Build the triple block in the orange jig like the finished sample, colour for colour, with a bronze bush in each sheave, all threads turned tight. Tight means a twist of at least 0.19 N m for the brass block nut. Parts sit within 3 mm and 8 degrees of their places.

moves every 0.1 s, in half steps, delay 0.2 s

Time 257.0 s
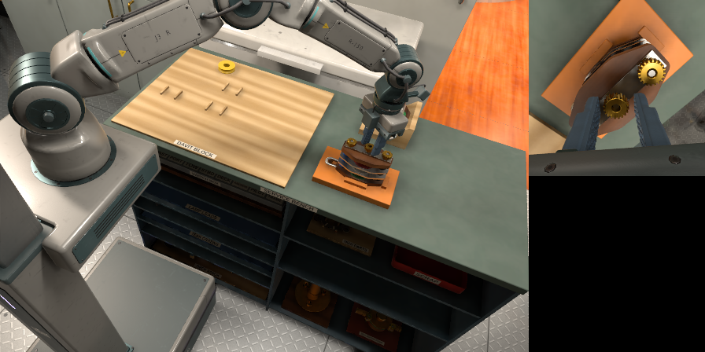C550 R574666419500600500541500409033e492576415

R499500498501390502500
R499500498500388500500
R498500501500388500500
R498498501500388500500
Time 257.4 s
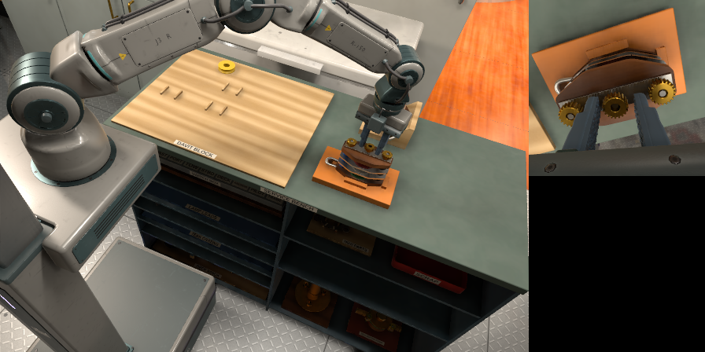C550 R574666419500600500591500459033e493575411

R500500500500388500500e504496471
R502500499500390500500
R500500500498390501500
R501500502498388501500
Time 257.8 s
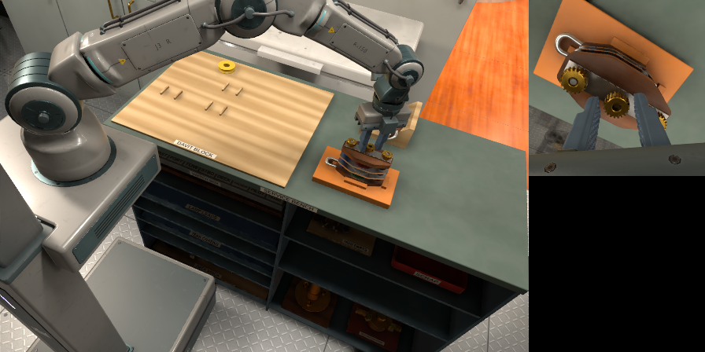C550 R574666419500600500596500530033e493574407

R498500501501388502500
R499500498501390502500
R499500498500390500500
R499500503500388500500
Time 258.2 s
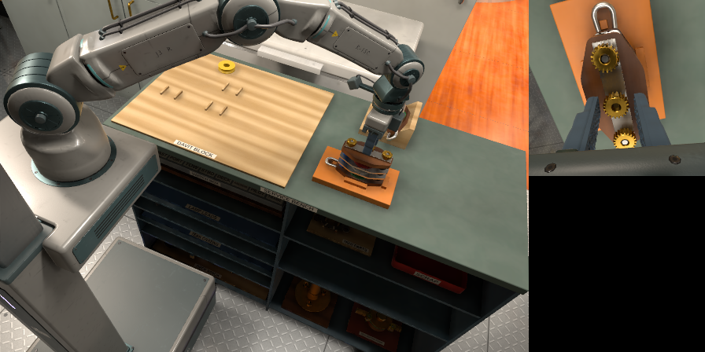C550 R574665419500600500535500594033e495574401

R499500503500388500500
R500500500500388500500e508506471
R500500500499388503500
R500500500498390501500
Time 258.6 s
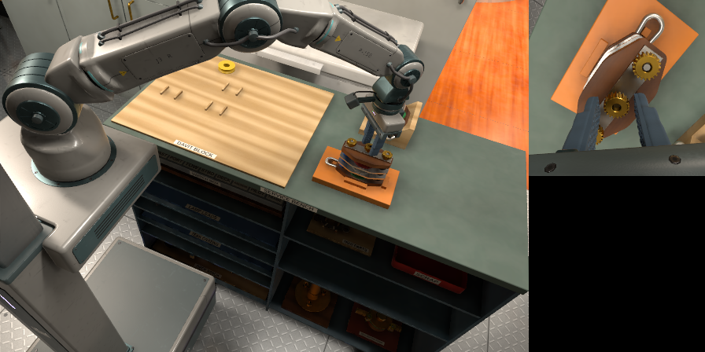C550 R574666419501600500455500589033e496574395

R500502500500390500500
R498500501501388502500
R499500498501388502500
R500500500500388500500
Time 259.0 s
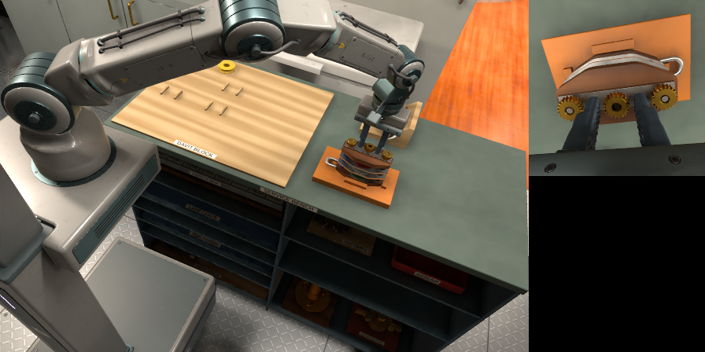C550 R574665419500600500404500528033e497576391

R500500500500388500500e505512474
R498500501500388500500
R500502500500390500500
R500500500500394500500
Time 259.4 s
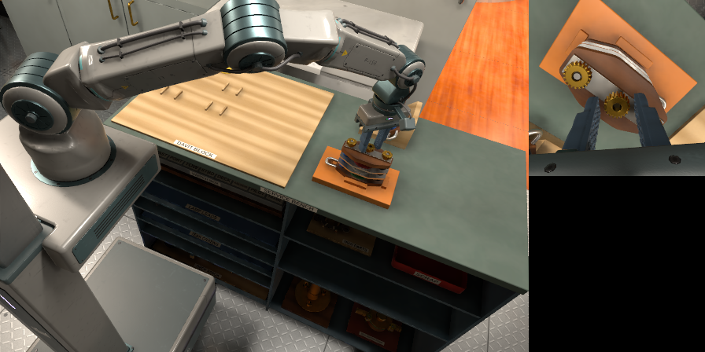C550 R574666419500600500414500449033e498578386

R500498500500418500500
R500500500500446500467
R498502501500470500500
R498500501501486502500
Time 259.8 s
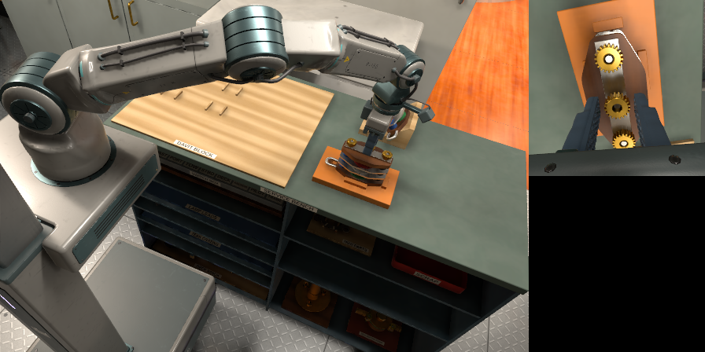C550 R574665419500600500459500409033e498580383

hold
R498500501500500500500
hold
hold
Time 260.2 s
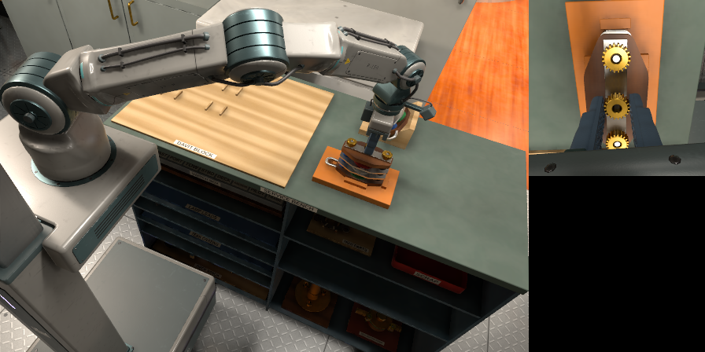C550 R574666419500600500465500406023e498580383

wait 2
R500500500500546500500
R500500500500592500500
R500500500500610500500e497492514
R500500500500610500500
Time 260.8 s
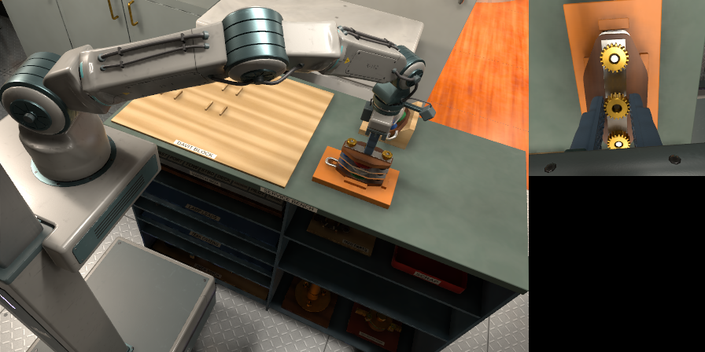C550 R574666419500600500445500417023e498579385

R500500500500612500500
R500500500499612498500
R500500500499612498500
R500500500500612500500
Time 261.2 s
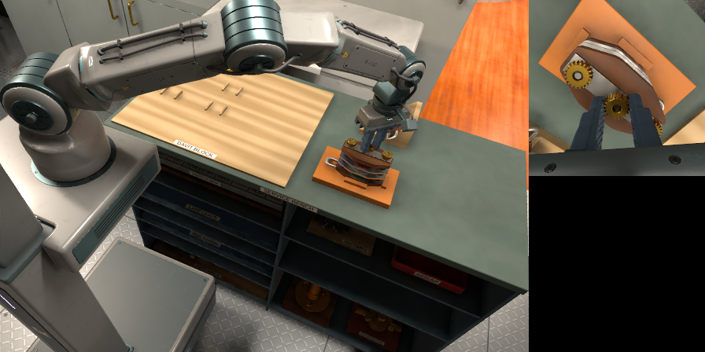C550 R574666419500600501401500483023e497577388

R500498500500612500500
R500498500500610500500e496494519
R500498500500610500500
R500498500500612500500
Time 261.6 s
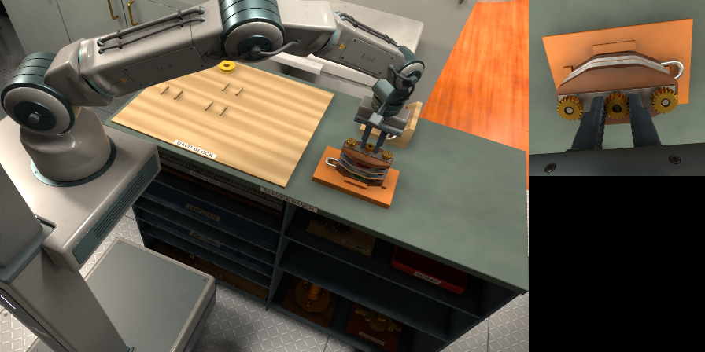C550 R574666419500600500420500560022e496575393

R500498500500612500500
R500498500499612498500
R500498500499612498500
R502498499500612500500
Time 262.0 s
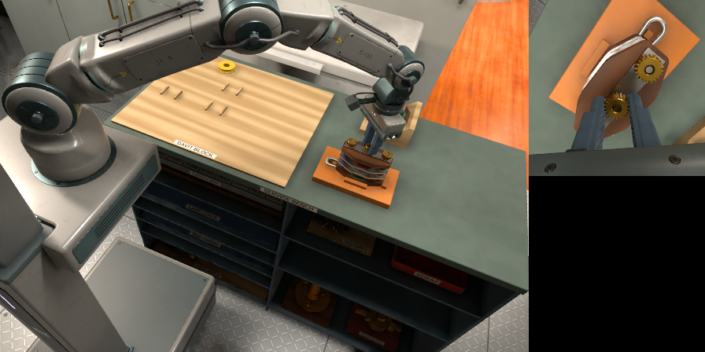C550 R574666419500600500489500599022e495574399

R502498499500612500500e496500519
R502498499499610498500
R502498499499610498500
R502498499499612498500
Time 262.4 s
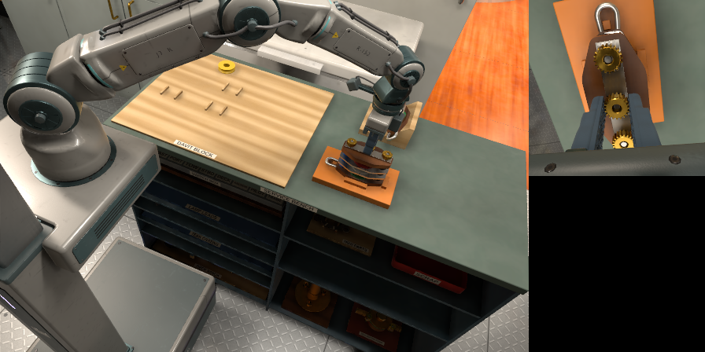C550 R574666419500600500558500582022e495574402

R502498499499612498500
R502498499499612498500
R502496499499612498500
R502496499499612498500
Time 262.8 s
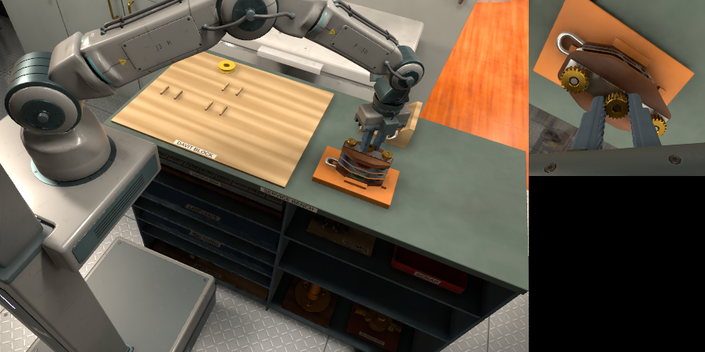C550 R574666419499600500600501504022e494574409

R502496499499612498500
R502496499497606499500e496504517
R502496499497582499500
R500496500499554498511
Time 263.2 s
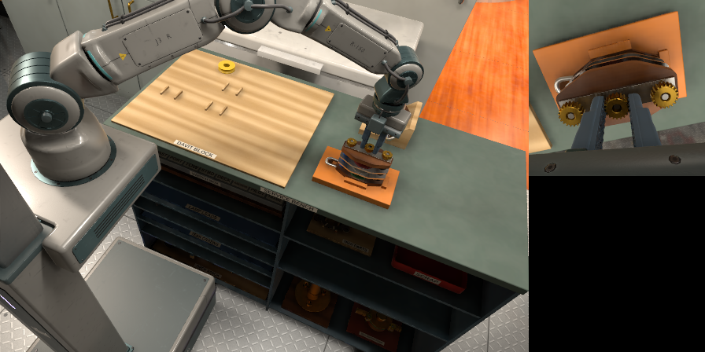C550 R574666419499600501571501430022e493576413

R499496498499530498500
R499498498500514500500
hold
hold
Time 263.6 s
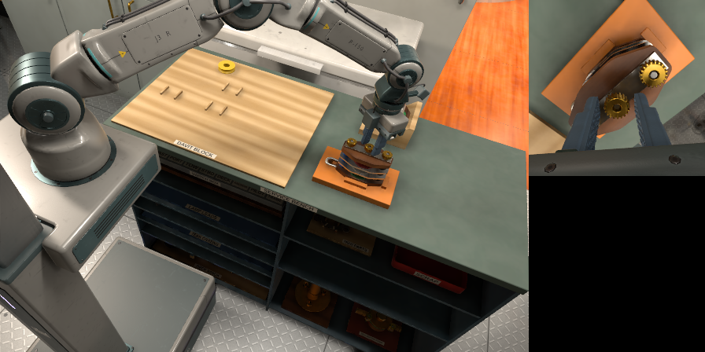C550 R574665419500600500542500409033e492575414

hold
hold
hold
R500502500498454501500
R500500500498408501500
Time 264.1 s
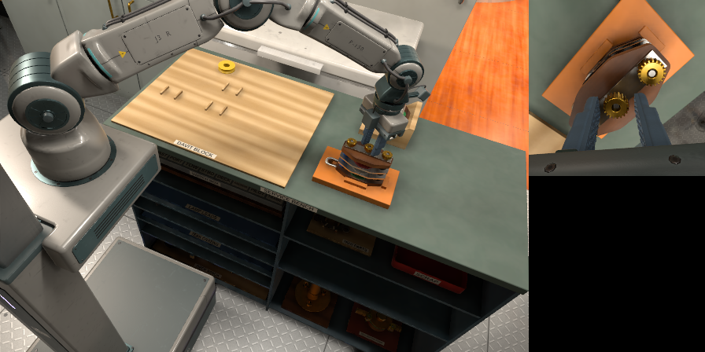C550 R574666419500600501541501409033e492576414

R500500500500390500500
R499500498500390500500
R498500501500388500500
R500498500500388500500
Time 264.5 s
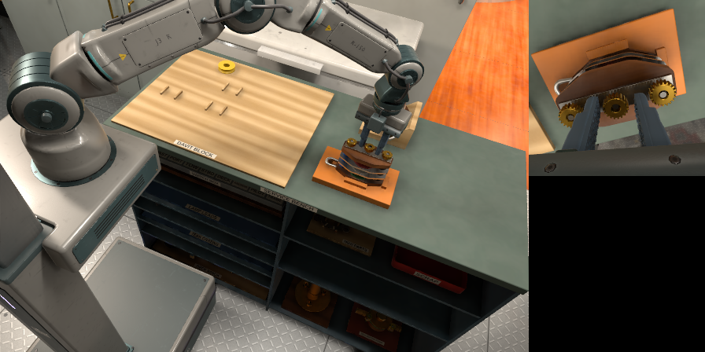C550 R574666419500600500591500459033e493575411

R500498500501390502500
R500500500501390502500
R500502500500388500500
R500500500500388500500
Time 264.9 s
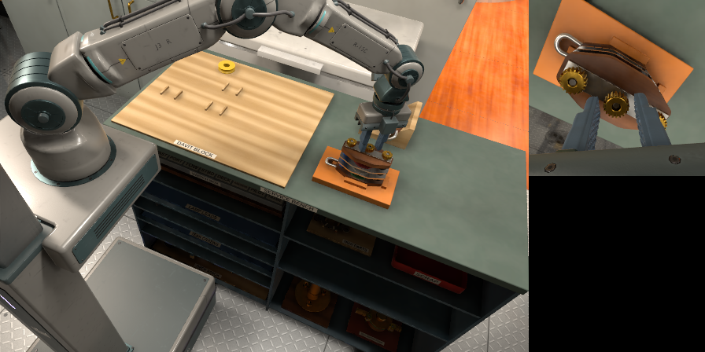C550 R574666419500600500592500539033e494574406

R497500499500388500500e506500470
R498500501501388502500
R500500500498390501500
R500500500498390501500
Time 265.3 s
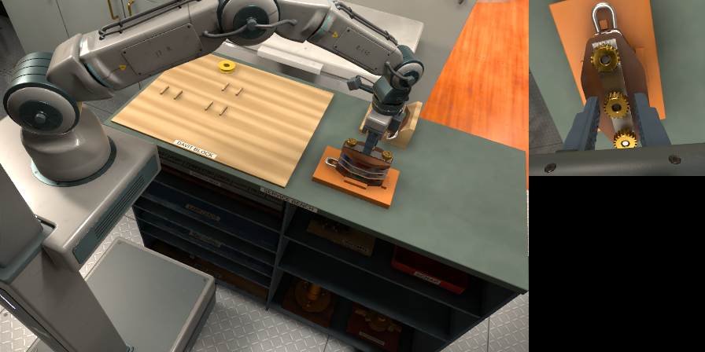C550 R574666419500600500534500594033e495574400

R498502501500388500500
R500500500501388502500
R500498500501388502500
R501500502500390500500
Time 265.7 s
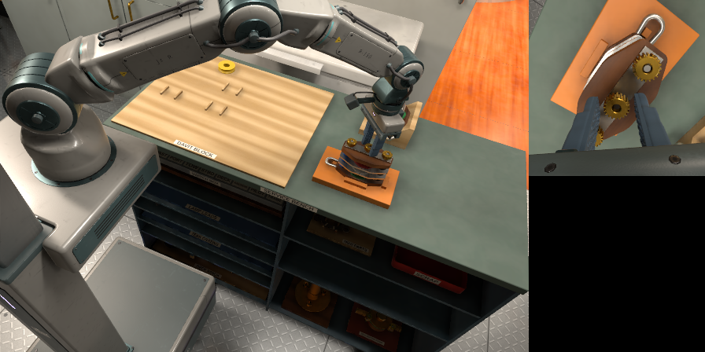C550 R574666419500600500455500589033e496575396

R500500500500390500500e506508470
R498500501500388500500
R499500498500388500500
R500500500500388500500
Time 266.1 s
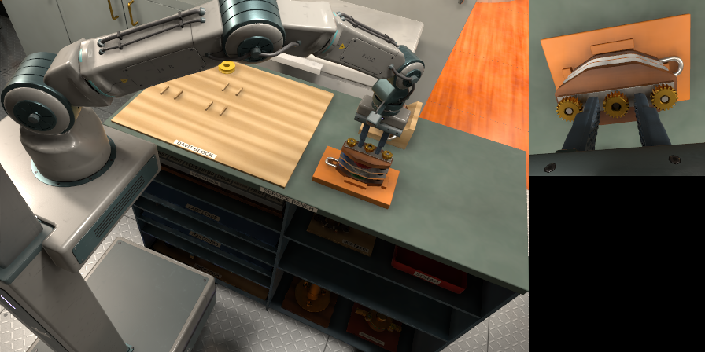C550 R574666419500600500404500528033e497576390

R500500500500388500500
R500500500500390500500
R498502501500390500500
R500500500500394500500
